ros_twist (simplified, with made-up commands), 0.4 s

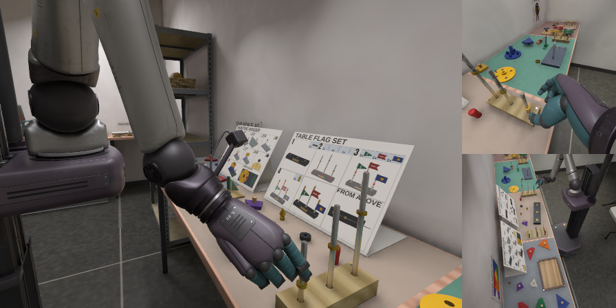R 314 -382 122, 62 -3 -78, -5 -100 0, 29, tips 15 16 124, 15 77 125, 6 43 74, -10 41 66, -22 39 59. Base. Camera 63 -586 353, 57 80 -19, 82 -58 0

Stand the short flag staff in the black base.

twist: {linear: {x: 0.051, y: -0.005, z: -0.020}, angular: {x: 0.00, y: 0.00, z: 0.00}}
gripper: {position: 0.029}
thumb: {thumb_x: 0.000, thumb_y: 0.000, thumb_z: 0.000}
index: {index_x: 0.000, index_y: 0.000, index_z: 0.000}
middle: {middle_x: 0.000, middle_y: 0.000, middle_z: 0.000}
ring: {ring_x: 0.000, ring_y: 0.000, ring_z: 0.000}
little: {little_x: 0.000, little_y: 0.000, little_z: 0.000}
cmd_vel: {linear: {x: 0.000, y: 0.000}, angular: {z: 0.000}}
